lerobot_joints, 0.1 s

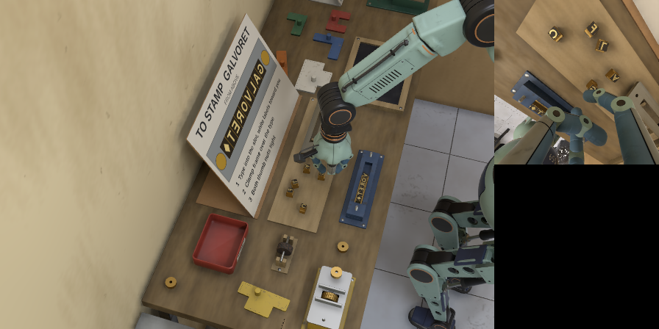R joints -33 24 102 -7 47 102, 385 268 69, -3 0 -100, 44 -90 -1, 29, tips 0 28 103, 17 10 147, -17 9 147. Torso joints 220. Base. Camera 90 1174 1422, 29 -50 -81, -88 -48 -2
{"j1.pos": -33.4, "j2.pos": 24.2, "j3.pos": 102.3, "j4.pos": -6.5, "j5.pos": 46.8, "j6.pos": 101.7, "grip.pos": 20, "thumb_x.pos": 0.0, "thumb_y.pos": 28.3, "thumb_z.pos": 102.6, "index_x.pos": 16.9, "index_y.pos": 9.7, "index_z.pos": 146.9, "middle_x.pos": -16.7, "middle_y.pos": 9.4, "middle_z.pos": 146.6, "t1.pos": 219.8, "forward.pos": 0.0, "left.pos": 0.0, "turn_left.pos": 0.0}

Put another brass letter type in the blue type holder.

{"j1.pos": -33.2, "j2.pos": 31.1, "j3.pos": 89.6, "j4.pos": -6.7, "j5.pos": 51.6, "j6.pos": 89.3, "grip.pos": 20, "thumb_x.pos": 0.0, "thumb_y.pos": 28.3, "thumb_z.pos": 102.8, "index_x.pos": 17.0, "index_y.pos": 9.2, "index_z.pos": 147.0, "middle_x.pos": -17.2, "middle_y.pos": 9.3, "middle_z.pos": 146.7, "t1.pos": 219.7, "forward.pos": -0.1, "left.pos": 0.0, "turn_left.pos": 0.0}
